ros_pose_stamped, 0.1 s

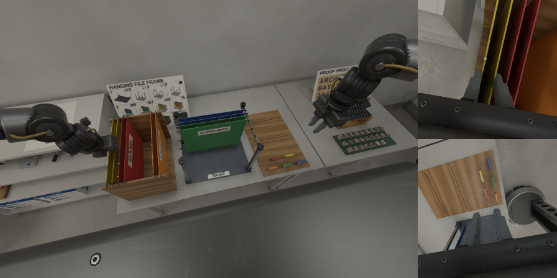R 385 -493 344, 0 0 -100, -100 1 0, 24. L 510 320 252, 34 0 -94, 1 -100 0, 24. Base. Head -12 59. Camera 116 -14 857, 50 -11 -86, -21 -98 0
right_pose: {position: {x: 0.3847, y: -0.4925, z: 0.3442}, orientation: {x: 0.704, y: -0.710, z: 0.001, w: 0.000}}
right_gripper: {position: 0.0240}
left_pose: {position: {x: 0.5097, y: 0.3197, z: 0.2518}, orientation: {x: -0.985, y: -0.004, z: -0.174, w: 0.001}}
left_gripper: {position: 0.0236}
base: {forward: 0.0000, left: 0.0000, turn_left: 0.000}
head: {pan: -0.210, tilt: 1.032}

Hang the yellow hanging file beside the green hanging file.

right_pose: {position: {x: 0.3847, y: -0.4926, z: 0.3441}, orientation: {x: 0.704, y: -0.710, z: 0.001, w: 0.000}}
left_pose: {position: {x: 0.5099, y: 0.3196, z: 0.2707}, orientation: {x: -0.985, y: -0.004, z: -0.174, w: 0.001}}
left_gripper: {position: 0.0000}
